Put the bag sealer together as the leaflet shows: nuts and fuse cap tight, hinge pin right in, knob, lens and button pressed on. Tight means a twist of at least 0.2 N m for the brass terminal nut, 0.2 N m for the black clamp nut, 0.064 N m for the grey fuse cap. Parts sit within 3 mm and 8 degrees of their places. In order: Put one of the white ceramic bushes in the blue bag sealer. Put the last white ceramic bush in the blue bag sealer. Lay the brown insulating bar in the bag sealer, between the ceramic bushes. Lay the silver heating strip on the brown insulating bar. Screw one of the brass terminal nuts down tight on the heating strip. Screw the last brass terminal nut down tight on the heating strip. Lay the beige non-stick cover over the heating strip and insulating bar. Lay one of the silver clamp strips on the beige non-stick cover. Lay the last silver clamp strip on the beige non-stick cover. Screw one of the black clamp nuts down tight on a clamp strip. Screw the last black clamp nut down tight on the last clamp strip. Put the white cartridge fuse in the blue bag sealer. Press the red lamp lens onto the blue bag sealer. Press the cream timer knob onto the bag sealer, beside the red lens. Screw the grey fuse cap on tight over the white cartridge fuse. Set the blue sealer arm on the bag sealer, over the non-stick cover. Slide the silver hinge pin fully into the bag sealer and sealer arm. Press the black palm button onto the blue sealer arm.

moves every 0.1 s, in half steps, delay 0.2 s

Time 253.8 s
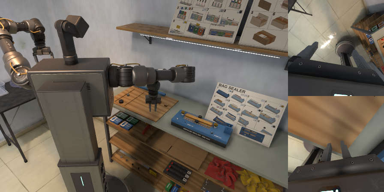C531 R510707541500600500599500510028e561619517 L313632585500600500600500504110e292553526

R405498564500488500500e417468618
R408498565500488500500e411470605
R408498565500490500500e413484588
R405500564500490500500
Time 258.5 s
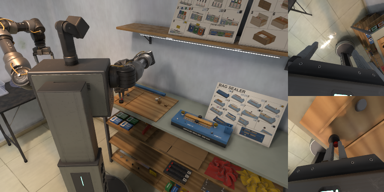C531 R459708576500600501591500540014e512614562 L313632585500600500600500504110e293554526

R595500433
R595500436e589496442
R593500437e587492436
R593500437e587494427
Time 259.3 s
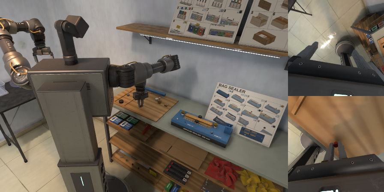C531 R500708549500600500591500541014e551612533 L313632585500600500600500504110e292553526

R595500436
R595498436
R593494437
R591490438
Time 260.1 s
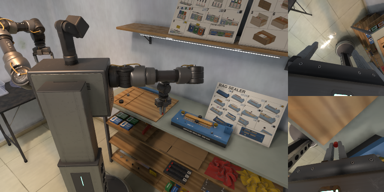C531 R542704520500600500591500541014e572609478 L313632585500600500600500504110e292553526

R577480446
R566488455
R545496470
R527498483e498490478
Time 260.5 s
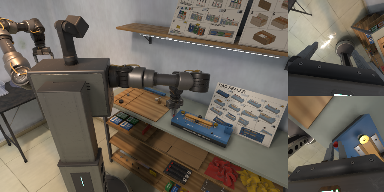C531 R556700510500600500591500541014e570607457 L313632584500600500600500504110e292553526

R512498493e498490492
hold
R500500500
hold
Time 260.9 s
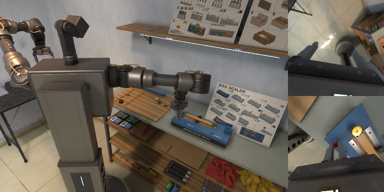C531 R560700508500600500591500541014e570605454 L313632585500600500600500504110e292553526

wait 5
R499506498
R499514498
R498516501
R498512501
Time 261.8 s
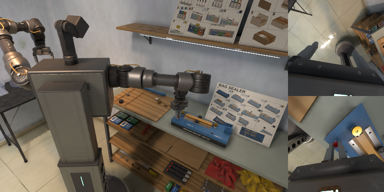C531 R560701507500600500591500540014e570606454 L313632585500600500600500504110e292553526

R500508500
R500506500
hold
hold
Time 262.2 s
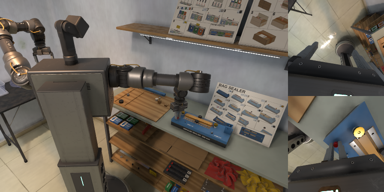C531 R560703508500600500591500540014e570606455 L313632585500600500600500504110e292553526

hold
R500506500
R500510500
R500514500
R500518500
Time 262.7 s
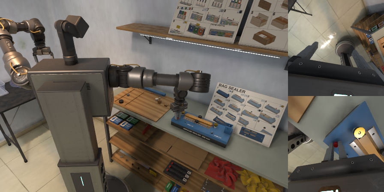C531 R560703508500600500591500540014e570606455 L313632584500600500600500504110e292553526

R500522500
R500522500
R499520498
hold
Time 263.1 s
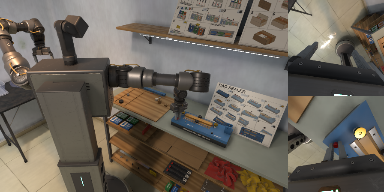C531 R560705508500600500592500540015e570606456 L312632584500600500600500504110e292553526

hold
R500518500
R500510500
R500502500
R500496500
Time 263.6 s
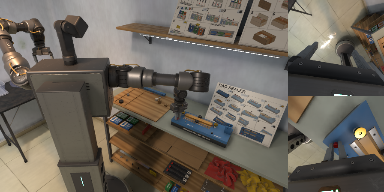C531 R560705508500600500591500540015e570606456 L313632584500600500600500504110e292553526

R500490500
hold
hold
hold
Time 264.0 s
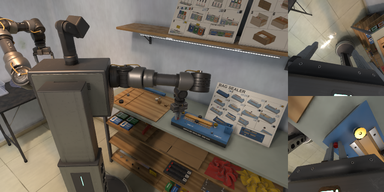C531 R560705508500600500591500541015e570606456 L313632585500600500600500504110e292553526

R499490498500500500510
hold
hold
hold
R499492503
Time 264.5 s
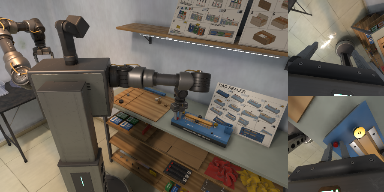C531 R560703507500600500591500540024e570605455 L313632585500600500600500504110e292553526

R501478502
R495466515500502500516
R484458543e506484536
R471466571e509488574
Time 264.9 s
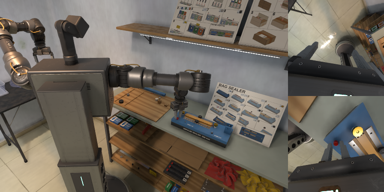C531 R560699509500600500592500540038e570605455 L313632585500600500600500504110e292553526

R461486591
R459500602500502500500
R461504605500504500500
R460506601
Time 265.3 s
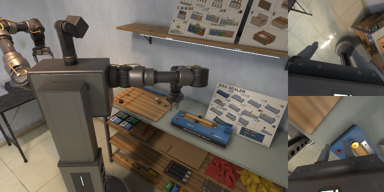C531 R552695527500600500592500539040e572605474 L313632585500600500600500504110e292553526

R459506599500502500500
R459504602e479516608
R458504605500502500500e471508611
R458504605e465498608
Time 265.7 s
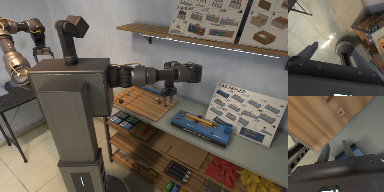C531 R544696548499600500593501537040e569610497 L313632584500600500600500504110e292553526

R459506602502502499500e459490599
R460506601502502499500e451480602 Le500496500
R461510598502502499500e447484598
R467520588502502499500e447500583
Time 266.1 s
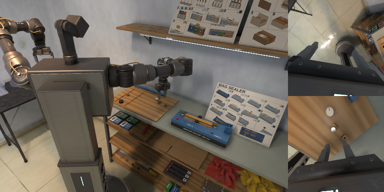C531 R535697571499600500593501536040e560608520 L313632585500600500600500504110e292553526

R475536567e455516565
R484540543500502500500e466522541
R491532524e479518524
R495518510e489510513
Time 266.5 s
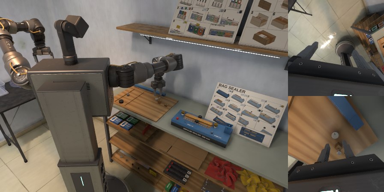C531 R529704586500600499594500535040e550610535 L313632585500600500600500504110e292553526

R498506504
hold
hold
hold
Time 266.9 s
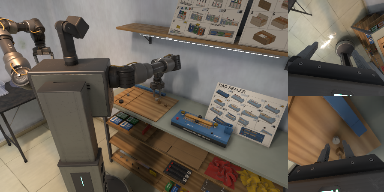C531 R528706588500600500594500534040e548611537 L313632585500600500600500504110e293553526

hold
R502510499
R499522498
R499532498
R500538500
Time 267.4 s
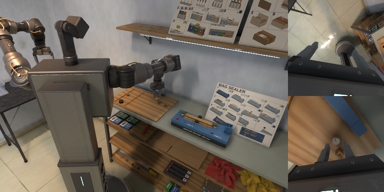C531 R528708588500600500594500534040e548613537 L313632584500600500600500504110e293553526

R501532502
R500522500
hold
hold
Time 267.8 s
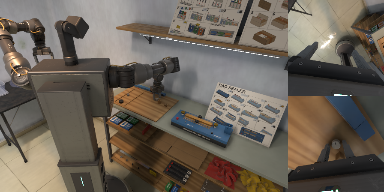C531 R528715588500600500594500534040e547616538 L313632585500600500600500504110e293553526

R500500500500500500477
R500500500
hold
hold
